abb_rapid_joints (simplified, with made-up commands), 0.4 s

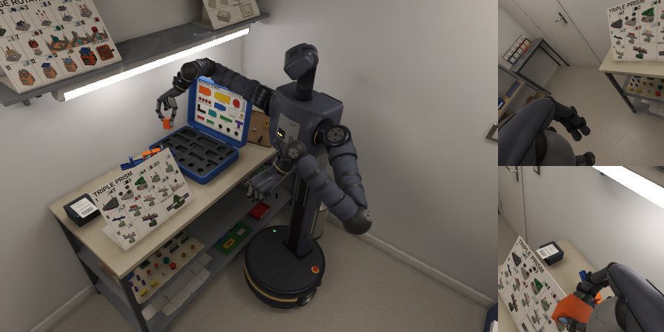R joints 123 69 -96 114 -103 94 -83, 513 -342 477, 19 25 -95, 65 -75 -7, 24, tips 15 28 124, 24 67 125, 6 67 125, -10 43 56, -22 42 51. L joints 58 53 -31 133 70 -101 41, 438 202 389, -1 0 -100, -94 34 1, 21, tips 15 -29 125, 24 -65 125, 7 -65 125, -10 -41 66, -21 -39 60. Torso joints 840. Base. Camera 975 791 1192, -49 -60 -64, -79 62 2
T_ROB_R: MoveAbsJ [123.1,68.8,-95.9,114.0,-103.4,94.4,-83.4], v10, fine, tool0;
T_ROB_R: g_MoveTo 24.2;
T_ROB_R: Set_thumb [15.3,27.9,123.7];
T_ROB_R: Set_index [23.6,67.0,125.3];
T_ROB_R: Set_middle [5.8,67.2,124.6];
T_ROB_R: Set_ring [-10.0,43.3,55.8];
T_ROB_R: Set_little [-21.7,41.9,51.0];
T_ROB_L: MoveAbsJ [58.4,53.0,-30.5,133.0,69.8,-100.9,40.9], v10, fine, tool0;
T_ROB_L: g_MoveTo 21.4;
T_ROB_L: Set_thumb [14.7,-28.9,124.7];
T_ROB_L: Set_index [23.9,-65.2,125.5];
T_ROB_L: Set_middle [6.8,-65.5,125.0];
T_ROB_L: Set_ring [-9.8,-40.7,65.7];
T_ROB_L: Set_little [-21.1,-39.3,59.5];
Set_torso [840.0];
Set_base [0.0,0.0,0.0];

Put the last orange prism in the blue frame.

T_ROB_R: MoveAbsJ [121.9,68.5,-96.3,111.9,-102.6,93.7,-84.2], v30, fine, tool0;
T_ROB_R: g_MoveTo 8.9;
T_ROB_R: Set_thumb [18.3,54.9,113.8];
T_ROB_R: Set_index [21.9,53.0,121.2];
T_ROB_R: Set_middle [5.3,54.3,119.6];
T_ROB_R: Set_ring [-10.2,43.6,55.5];
T_ROB_R: Set_little [-21.3,41.9,51.0];
T_ROB_L: MoveAbsJ [58.5,52.8,-30.7,132.9,69.7,-101.0,40.9], v10, fine, tool0;
T_ROB_L: g_MoveTo 21.5;
T_ROB_L: Set_thumb [14.6,-28.4,124.9];
T_ROB_L: Set_index [24.1,-65.6,125.8];
T_ROB_L: Set_middle [6.8,-65.3,124.9];
T_ROB_L: Set_little [-21.7,-39.4,59.0];
